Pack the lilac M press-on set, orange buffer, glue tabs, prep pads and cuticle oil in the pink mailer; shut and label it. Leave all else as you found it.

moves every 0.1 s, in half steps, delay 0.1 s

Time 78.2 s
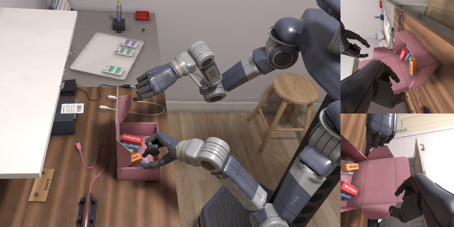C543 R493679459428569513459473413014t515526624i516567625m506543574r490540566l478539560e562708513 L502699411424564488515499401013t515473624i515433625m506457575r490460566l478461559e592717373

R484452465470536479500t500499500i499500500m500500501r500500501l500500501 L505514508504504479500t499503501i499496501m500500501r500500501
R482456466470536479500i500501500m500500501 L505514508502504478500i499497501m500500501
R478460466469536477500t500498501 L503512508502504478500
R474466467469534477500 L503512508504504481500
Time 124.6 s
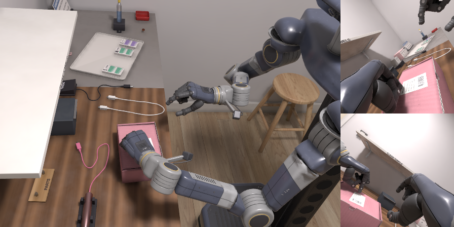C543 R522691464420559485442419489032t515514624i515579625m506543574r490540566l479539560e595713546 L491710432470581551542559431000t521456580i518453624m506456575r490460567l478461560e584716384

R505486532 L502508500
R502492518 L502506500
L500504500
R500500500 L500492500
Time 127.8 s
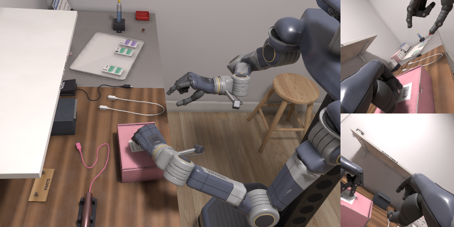C543 R523688471421559485442419489032t515514624i515579625m506543574r490540566l479539560e598708553 L500709439470581550542559430000t521456580i518452625m506456575r490460567l478461560e590720387

L507504473
L504516483
L503522494
L502516500
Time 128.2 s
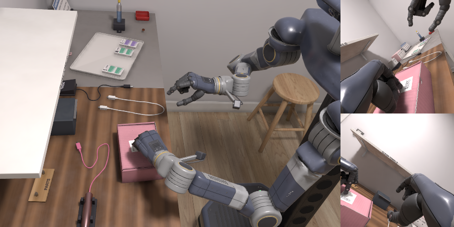C543 R523688471421559485442419489032t515514624i515579625m506543574r490540566l479539560e598708553 L500710434470581550542559431000t521456580i518452625m506456575r490460567l478461560e591721386

L502508500
Li500501500
L500502500
L500488502i500503499
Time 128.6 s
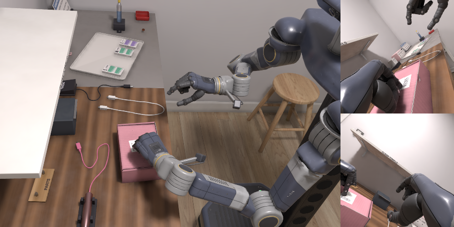C543 R523688471421559485442419489032t515514624i515579625m506543574r490540566l479539560e598708553 L501712434470581551541559431000t521456580i517451625m506456575r490460567l478461560e592721386

L502472498
L512458479
L522454457i500499500
L528456439e499492472
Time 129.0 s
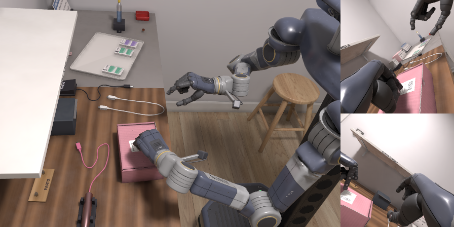C543 R523688471421559485442419489032t515514624i515579625m506543574r490540566l479539560e598708553 L502706431470581550542559431000t521456580i517453624m506456575r490460567l478461560e590720385

L531460428
L532462424
L534460424
L532460424
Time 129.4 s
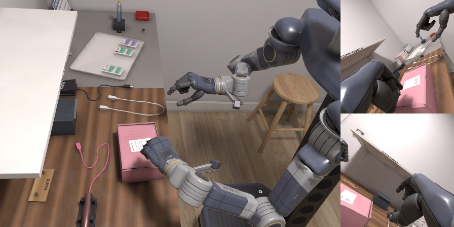C543 R523688471421559485442419489032t515514624i515579625m506543574r490540566l479539560e598708553 L508697415470581550542559431000t521456580i518454624m506456575r490460567l478461560e591719379

L531464428
L526470439
L521478456
L512486477
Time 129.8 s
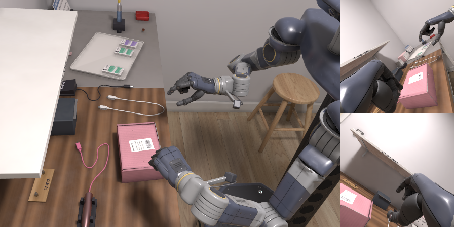C543 R523688471421559485442419489032t515514624i515579625m506543574r490540566l479539560e598708553 L514690400470581551542559431000t521456580i518454624m506456575r490460567l478461560e590716374

hold
L502498500i499498501
hold
hold
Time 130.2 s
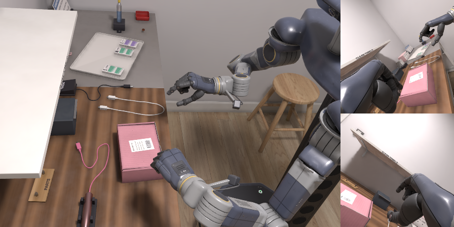C543 R523688471421559485442419489032t515514624i515579625m506543574r490540566l479539560e598708553 L515689398470581551542559431000t521456580i517453624m506456575r490460567l478461560e589715372

Lt500500508i499491503m500500504
Lt498509530i499472505m499497520r500502513l501502505
Lt496533543i501460504m498477542r499493537l500499526
Lt495551533i501457498m498446544r498456553l497475546
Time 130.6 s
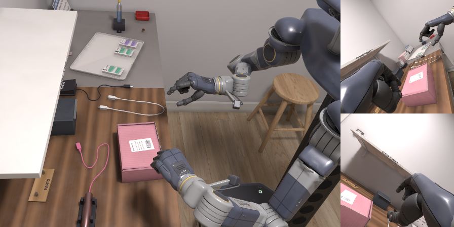C543 R523688471421559485442419489032t515514624i515579625m506543574r490540566l479539560e598708553 L515689398470581551542559431000t520456591i516442627m505457581r490461569l478462561e589715372

Lt497545515i504468496m499448529r498439541l493440538
Lt499527501i504481496m500465508r499448517l494438516
Lt499511498m500483500r500475501l498463498
Lt500505498m500491499r500487498l500485494
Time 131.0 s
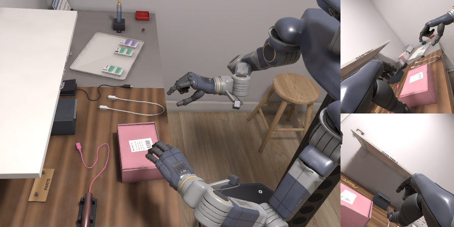C543 R523688471421559485442419489032t515514624i515579625m506543574r490540566l479539560e598708553 L515689398470581550542559431095t516509624i520396625m504401626r488403623l472405607e589715372

Lt500502499l500494497
hold
Lm500499500l500498499
Lr500499500
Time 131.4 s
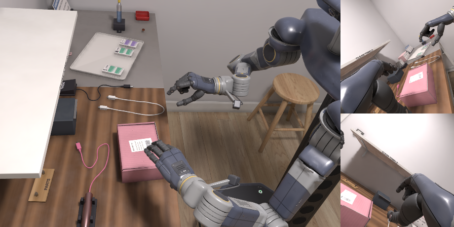C543 R523688471421559485442419489032t515514624i515579625m506543574r490540566l479539560e598708553 L515689398470581550542559431096t515512623i521395624m504394625r488394622l472396603e589715372

hold
hold
hold
hold
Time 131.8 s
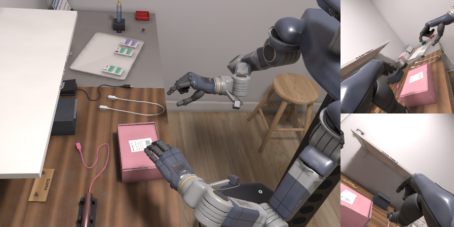C543 R523688471421559485442419489032t515514624i515579625m506543574r490540566l479539560e598708553 L515689398470581550542559431096t515512623i521395624m504394625r488393622l472396602e589715372

hold
hold
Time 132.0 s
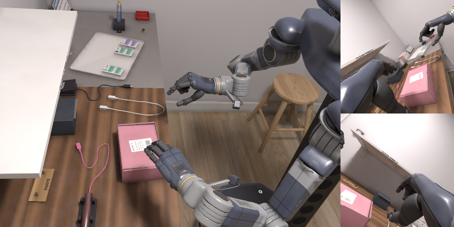C543 R523688471421559485442419489032t515514624i515579625m506543574r490540566l479539560e598708553 L515689398470581550542559431096t515512623i521395624m504394625r488393622l472396602e589715372

hold
hold
hold
hold
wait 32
done
